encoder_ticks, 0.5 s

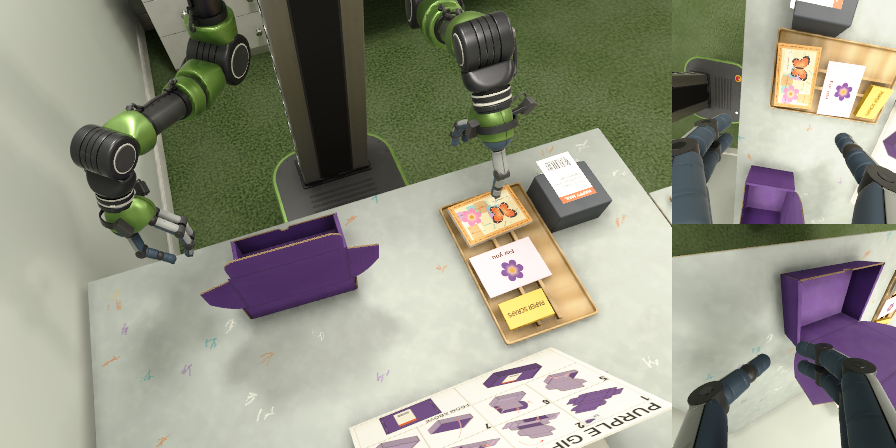R joints 38 -1 114 -3 -90 -116, 451 -421 171, 38 39 -84, 0 91 43, 28, tips 0 -24 145, 12 21 146, -12 22 147. L joints -11 0 124 -10 -85 -167, 490 159 222, -1 -1 -100, 100 8 -1, 113, tips 0 66 146, 12 -64 147, -12 -64 147. Torso joints 701. Base. Camera 924 -190 974, -47 7 -88, 30 95 -8
2481,2040,3347,2019,1025,725,28,0,-24,145,12,21,146,-12,22,147,1923,2049,3455,1937,1080,150,113,0,66,146,12,-64,147,-12,-64,147,701,0,0,2048

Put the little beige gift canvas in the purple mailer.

2536,2058,3327,2040,1029,674,28,0,-23,145,12,22,146,-12,22,147,1923,2049,3456,1937,1079,150,113,0,66,145,12,-64,147,-12,-64,147,701,10,26,2048
